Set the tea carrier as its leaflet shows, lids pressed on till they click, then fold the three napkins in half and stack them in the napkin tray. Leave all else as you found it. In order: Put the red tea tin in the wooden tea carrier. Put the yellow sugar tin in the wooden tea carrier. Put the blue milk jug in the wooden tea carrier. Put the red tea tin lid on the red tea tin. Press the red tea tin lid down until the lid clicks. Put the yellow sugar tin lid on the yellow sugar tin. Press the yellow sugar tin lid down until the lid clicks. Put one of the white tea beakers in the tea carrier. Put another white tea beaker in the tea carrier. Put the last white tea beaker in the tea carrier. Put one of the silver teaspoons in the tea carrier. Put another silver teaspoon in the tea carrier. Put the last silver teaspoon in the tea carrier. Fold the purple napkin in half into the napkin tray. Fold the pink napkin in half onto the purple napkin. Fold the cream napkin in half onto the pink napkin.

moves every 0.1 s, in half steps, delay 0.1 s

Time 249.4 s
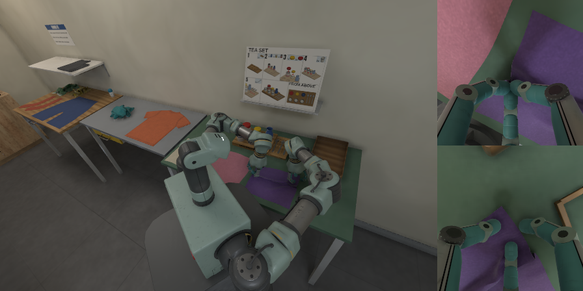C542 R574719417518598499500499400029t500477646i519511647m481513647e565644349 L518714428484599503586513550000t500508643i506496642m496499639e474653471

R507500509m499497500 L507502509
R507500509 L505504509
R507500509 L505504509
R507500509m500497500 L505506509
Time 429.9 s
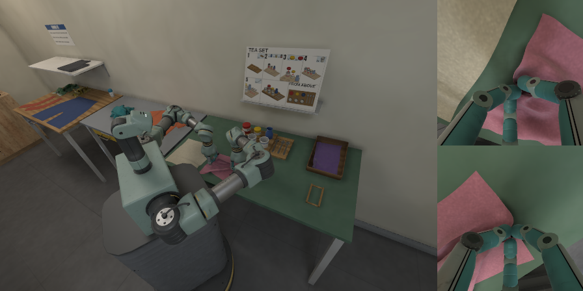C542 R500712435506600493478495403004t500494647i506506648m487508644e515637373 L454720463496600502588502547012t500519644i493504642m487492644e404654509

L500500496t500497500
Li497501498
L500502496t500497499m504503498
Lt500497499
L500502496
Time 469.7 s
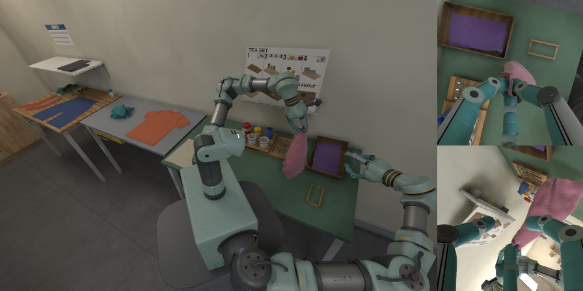C542 R614663394469531590407508464046t500469647i527515647m473516647e587656288 L572643429540591493518484403001t500507648i507495648m492496649e490605469

L485442488
L485446488496500494500
L487452489498500495500
L489458489498500495500
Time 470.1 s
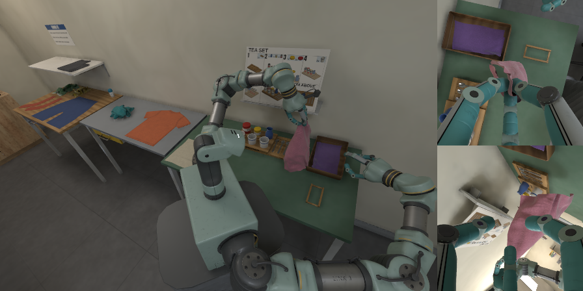C542 R614663394469531590407508464046t500469647i527515647m473516647e587656288 L570633427544589490517481403001t500507648i507495648m492496649e488602469

L490464492498500495500
L492468493
L492472493497500497500
hold
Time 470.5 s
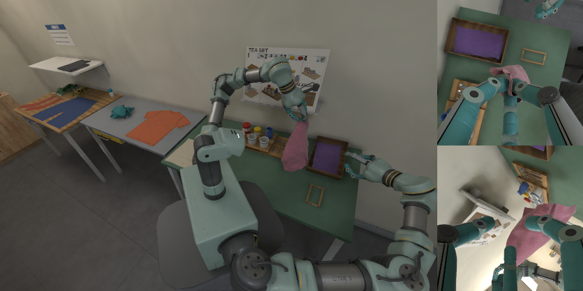C542 R614663394469531590407508464046t500469647i527515647m473516647e587656288 L569627426546588489516479404001t500507648i507495648m492496649e486600468

hold
hold
hold
hold
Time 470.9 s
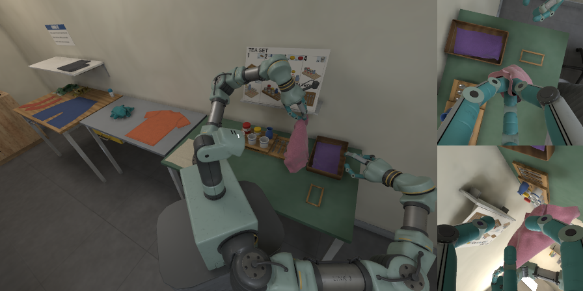C542 R614663394469531590407508464046t500469647i527515647m473516647e587656288 L568625425547587488516478404001t500507648i507495648m492496649e486599468

hold
hold
hold
hold
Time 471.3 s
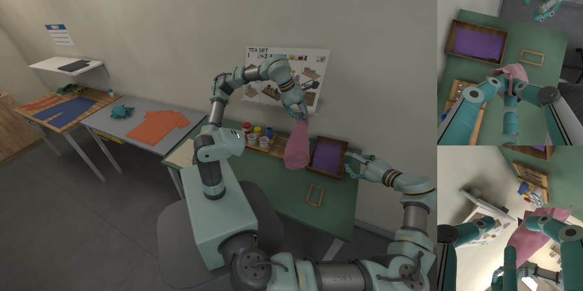C542 R614663394469531590407508464046t500469647i527515647m473516647e587656288 L568625425547587488516478404001t500507648i507495648m492496649e486599468

hold
hold
hold
hold
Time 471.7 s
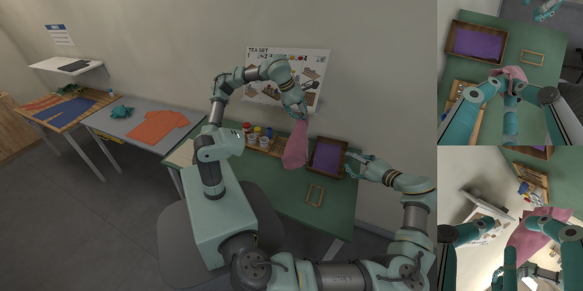C542 R614663394469531590407508464046t500469647i527515647m473516647e587656288 L568625425547587488516478404001t500507648i507495648m492496649e486599468

hold
hold
hold
hold
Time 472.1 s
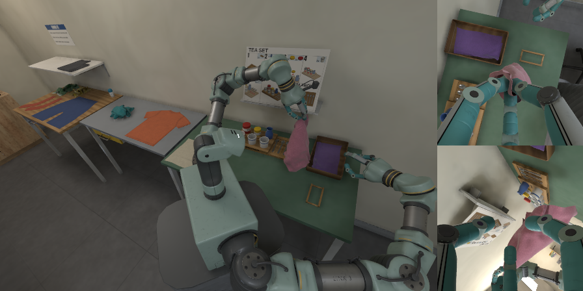C542 R614663394469531590407508464046t500469647i527515647m473516647e587656288 L568625425547587488516478404001t500507648i507495648m492496649e486599468

hold
hold
hold
hold
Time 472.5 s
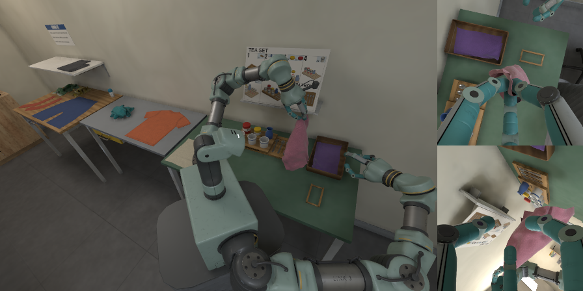C542 R614663394469531590407508464046t500469647i527515647m473516647e587656288 L568625425547587488516478404001t500507648i507495648m492496649e486599468

hold
hold
hold
hold
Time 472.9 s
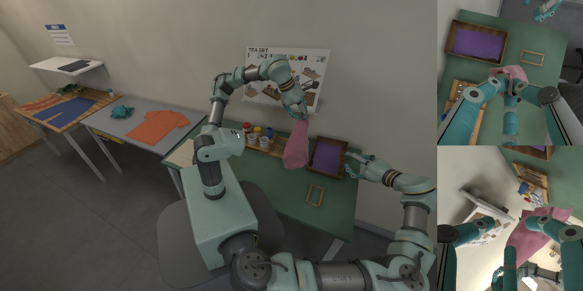C542 R614663394469531590407508464046t500469647i527515647m473516647e587656288 L568625425547587488516478404001t500507648i507495648m492496649e486599468

hold
hold
hold
hold
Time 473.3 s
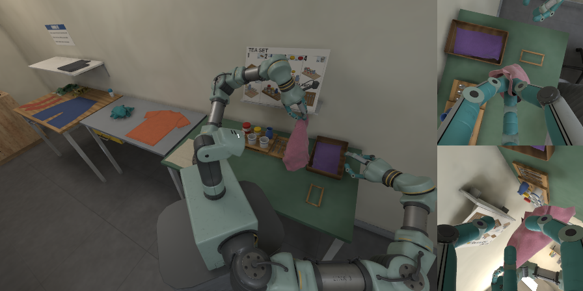C542 R614663394469531590407508464046t500469647i527515647m473516647e587656288 L568625425547587488516478404001t500507648i507495648m492496649e486599468

hold
hold
hold
hold
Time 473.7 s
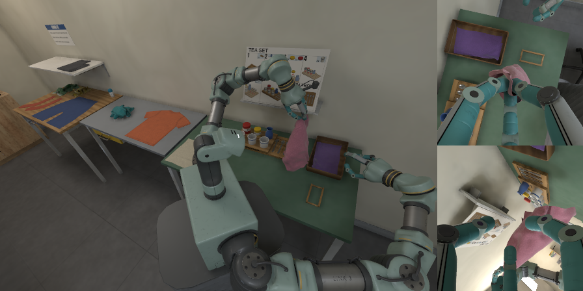C542 R614663394469531590407508464046t500469647i527515647m473516647e587656288 L568625425547587488516478404001t500507648i507495648m492496649e486599468

hold
hold
hold
hold
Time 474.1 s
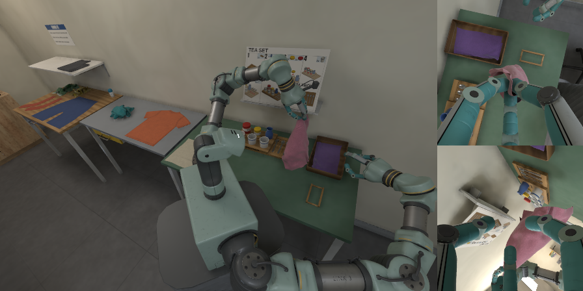C542 R614663394469531590407508464046t500469647i527515647m473516647e587656288 L568625425547587488516478404001t500507648i507495648m492496649e486599468

hold
hold
hold
hold
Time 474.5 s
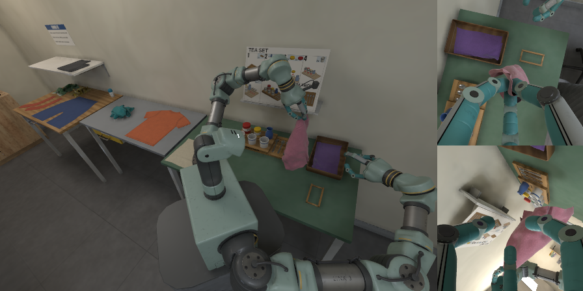C542 R614663394469531590407508464046t500469647i527515647m473516647e587656288 L568625425547587488516478404001t500507648i507495648m492496649e486599468

hold
hold
hold
hold
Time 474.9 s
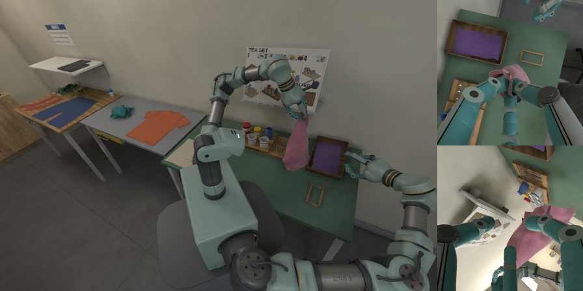C542 R614663394469531590407508464046t500469647i527515647m473516647e587656288 L568625425547587488516478404001t500507648i507495648m492496649e486599468

hold
hold
hold
hold
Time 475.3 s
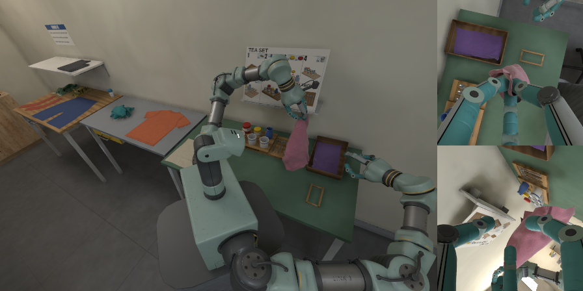C542 R614663394469531590407508464046t500469647i527515647m473516647e587656288 L568625425547587488516478404001t500507648i507495648m492496649e486599468

hold
hold
hold
hold
L498496499497494501500
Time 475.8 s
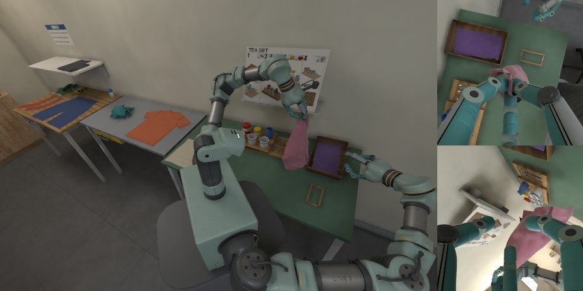C542 R614663394469531590407508464046t500469647i527515647m473516647e587656288 L568625425547587488516478404001t500507648i507495648m492496649e486599468

L500496500495488502500
L501496498492480503500
L503498499490478503500
L503498499490476505500
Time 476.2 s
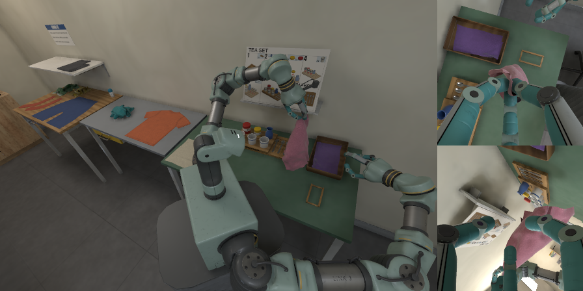C542 R614663394469531590407508464046t500469647i527515647m473516647e587656288 L568625425547588488522476406001t500507648i507495648m492496649e486599468

L503498499490476505500e507494494
L503496499490474505500
L501496498488474504500
L500496500488472504500
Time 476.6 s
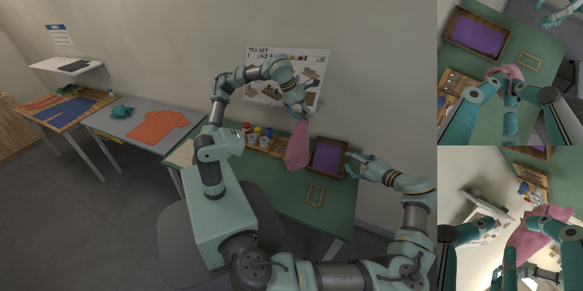C542 R614663394469531590407508464046t500469647i527515647m473516647e587656288 L569625426546588490536471411001t500507648i507496648m492496649e487598467

L502498501487472506500
L502498501487470506500
L503498499485468505500
L503496499485468505500
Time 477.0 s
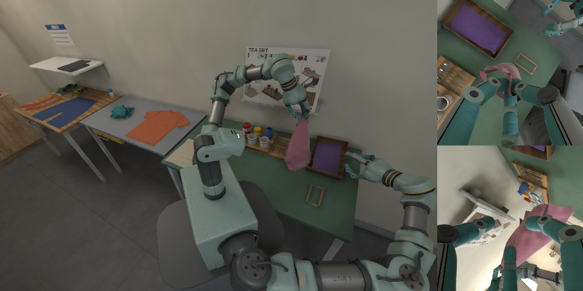C542 R614663394469531590407509464046t500469647i527515647m473516647e587656288 L570625426545589490551466421000t500507648i507496648m492496649e488598466

L503496499485468505500i460523459
L503496499485466505500
L503498499485466505500
L504498500485464505500
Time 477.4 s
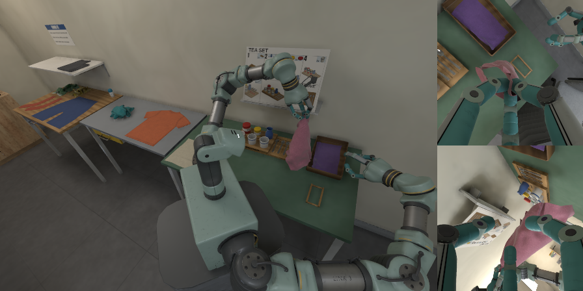C542 R614663394469531590407508464046t500469647i527515647m473516647e587656288 L571625426544589491566461436000t500507648i507496648m492496649e489597466

L504498501485464505500
L504498501485462505500
L502498501484462507500
L503496499484462507500
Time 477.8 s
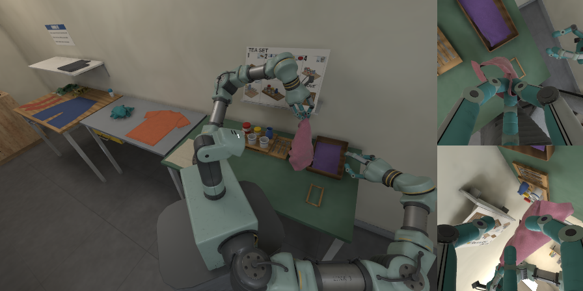C542 R614663394469531590407508464046t500469647i527515647m473516647e587656288 L572625427543590492579458456000t500507648i507496648m492496649e490597465

L504496500485462505500
L504496500485460505500
L504498500483460504500
L504498500483458504500
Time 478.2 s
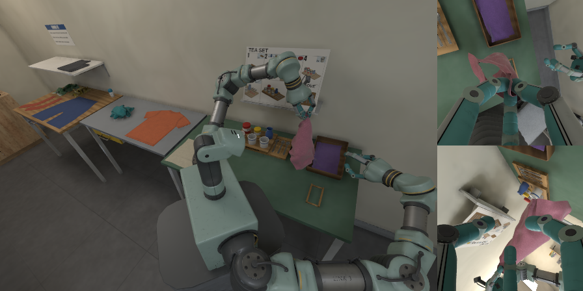C542 R614663394469531590407508464046t500469647i527515647m473516647e587656288 L572625427542591494588458479000t500507648i507496648m492496649e491597464

L504498500483458504500
L504496500485458505500
L504496500485458505500
L504496500485458505500
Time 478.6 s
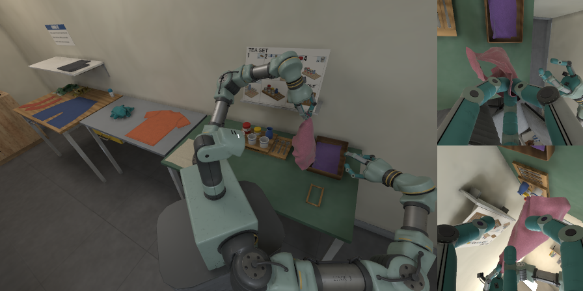C542 R614663394469531590407508464046t500469647i527515647m473516647e587656288 L574625428541591495591460506000t500507648i507496648m492496649e493596464

L504496500483458504500e512494492
L504496500483458504500
L504496500483456504500
L504498500486456503500
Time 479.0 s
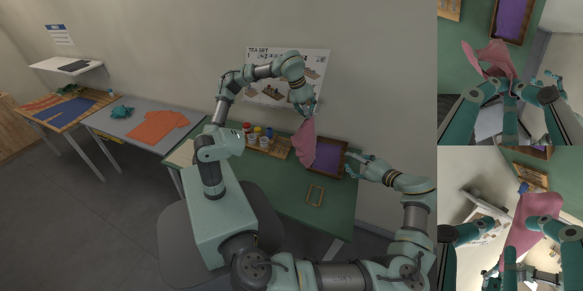C542 R614663394469531590407508464046t500469647i527515647m473516647e587656288 L575625428539592496588464532000t500507648i507496648m492496649e494595462

L504498500486456503500
L504498500486456503500
R496496499 L504496500483456504500
R492494499499502497500 L504496500483456504500
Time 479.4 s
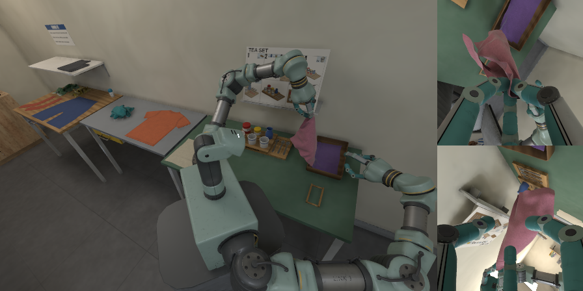C542 R614663394469531590407508464046t500469647i527515647m473516647e587656287 L576625428538593498576470557000t500507648i508496648m492496649e496595461

R486492499498504495500t500501500i499500500m501499500 L506496502484456502500
R479492498495504490500 L506496502486456503500
R476490501492506486500i499499500 L504498501486456503500
R471488502491506484500t500501500 L504498500486458503500
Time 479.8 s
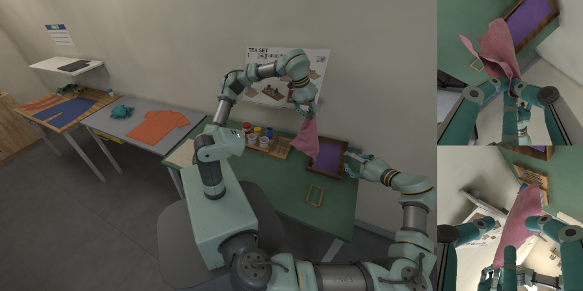C542 R612662394471533590407510466044t500470647i526515647m474515647e587655285 L577625429536593499559478578000t500506648i508496648m492496649e497595461

R470488501490508481500i498499499m502499499 L504498500487458501500
R467488502490508481500t500501500i499500500m501500500 L506496500487458501500
R467488502490508481500t500501500i498499500m501499500 L506496500487456501500
R467488502490508481500i500500501 L506496502487456501500
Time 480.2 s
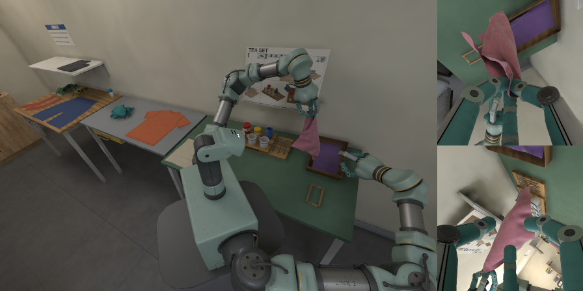C542 R608661394479541589407518469042t500471647i525514646m475514646e587651281 L578625429535594500537486592000t500506648i508496648m493496649e499594460

R467486502490508481500t500501500i499500500 L504498501489458502500
R467488502490508481500 L504498501489458502500
R467488502489508483500i498499500m501500500 L504498500489460502500
R467488502489506483500t500501500i500499500 L504496500487460501500
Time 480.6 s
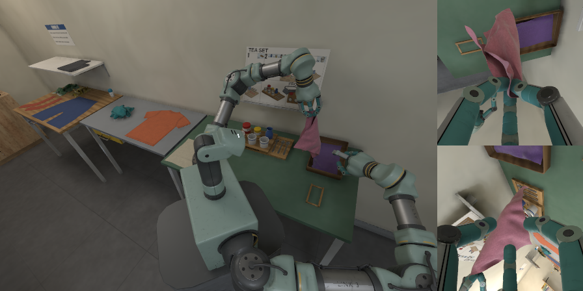C542 R603660395488548587408527472040t500472647i524514647m475514647e587645278 L579625430534594502513493599000t500506647i508497648m493496648e501594459

R467488502490506481500i499499500 L504496500487460501500
R467488502490508481500t500501500 L506496502489460502500
R467488502490508481500 L506498502489460500500
R467486502490508481500t500501500m501499500 L504498501489462500500
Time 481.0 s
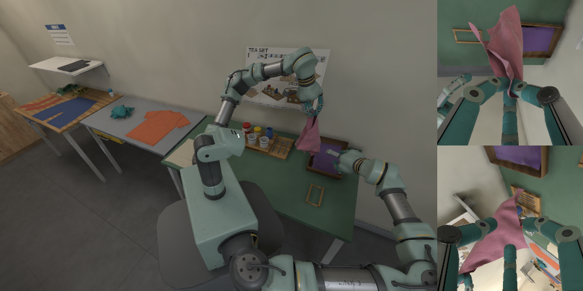C542 R598659396497554584410535474038t500473647i523513647m476514646e587637277 L580624430532595503489501599000t500506647i508497648m493496648e502594458

R467488502490508481500m501500500 L504498501489462500500
R466488504490508481500t500504498i495497498m505497498e493448517 L504496501491464501500
R466488504490508481500t500501500i499500500m501500500e493448519 L504496500491464501500
R467488502490508481500t500503499i495497498m504498499e492452520 L503496499491466501500
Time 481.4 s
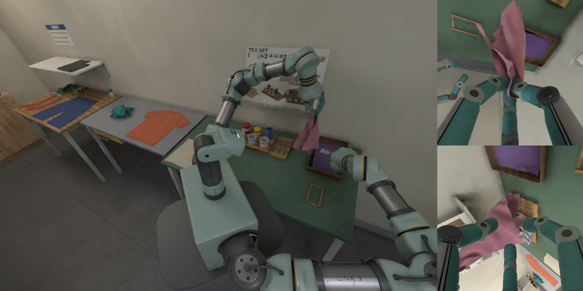C542 R593657396508558581413544477035t500474646i522513646m478513646e586628279 L582624431531595504466507594000t500506647i508497648m493495648e504594457

R468490500489508483500t500500501i501501501m500500501e491454522 L502498501491466501500
R467490502489508483500t500503499i495497498m505497498 L502498501492466499500
R469488503490506481500t500499501i502501501m499500501 L504498501492468499500
R469488503490508481500t500499501 L504496500492468499500
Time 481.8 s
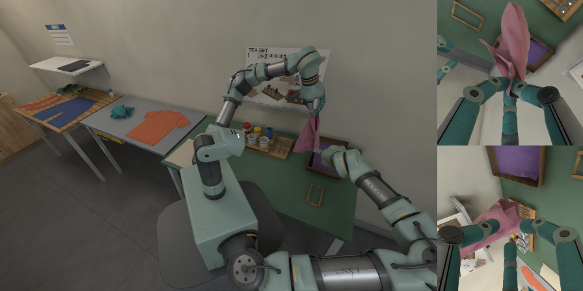C542 R588656397518562577417551478030t500476646i519511646m480512646e584620282 L582624432530595505448512585000t500506647i508497648m493496648e505594456

R467488502490508481500i502501501m498501501 L504496500492470499500
R467490502490508481500t500501500 L503496499494470500500
R469490503490508481500m501499500 L503498499494472500500m540524458
R471490502491506484500m501500500 L500498500494474500500
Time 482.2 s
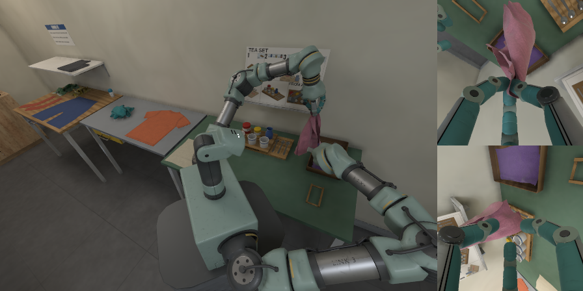C542 R583654397528564572422559478032t500476647i520512646m480512646e582612287 L583624432529595506433516573000t500506647i508497648m493495648e506594455

R474490501492506486500 L502498501494476500500
R478492500494506489500 L502496501494476500500
R483494500495504490500 L503496499496478500500
R490496498496502494500m499500500 Lt500467475
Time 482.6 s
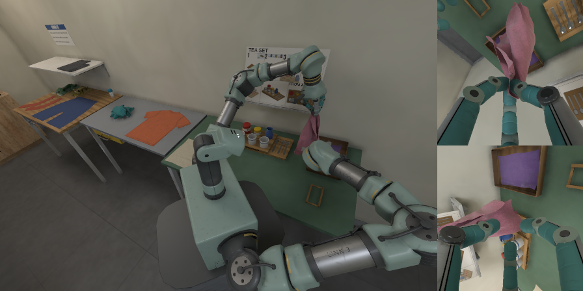C542 R579653398537564568427565478031t500477647i520512646m480512646e580606292 L584624433528596507423518561000t500506647i508497648m493495648e507594455

R494496498 L499498497498492499500i459522458
hold
hold
hold
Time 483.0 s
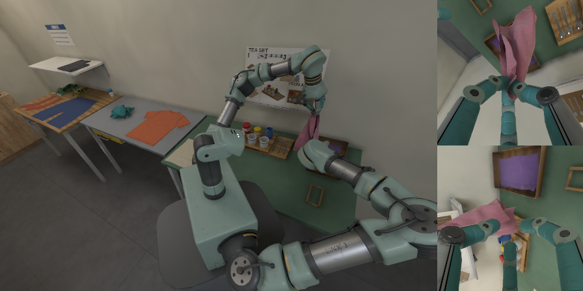C542 R578653398539564566429566477031t500477647i520512646m480512646e579604294 L584624433528596507419519556000t500505647i509498649m495493648e508594454

hold
hold
hold
hold
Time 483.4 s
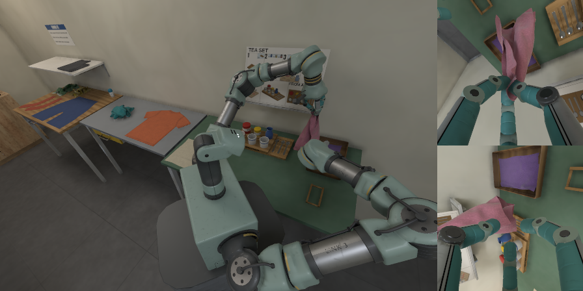C542 R578653398539564566429566477031t500477647i520512646m480512646e579604294 L584624433528596507419520555000t500505647i509498649m495493648e508594454

hold
hold
hold
hold
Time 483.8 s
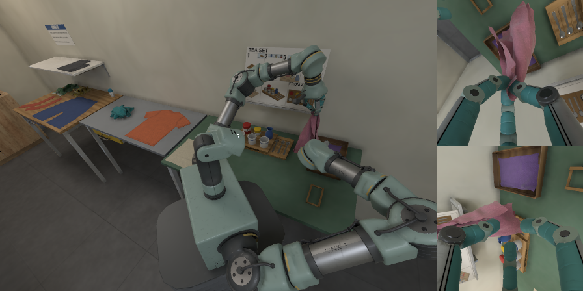C542 R578653398539564566429566477031t500477647i520512646m480512646e579604294 L584624433528596507419520555000t500505646i509498649m495493648e508594454

hold
hold
hold
hold
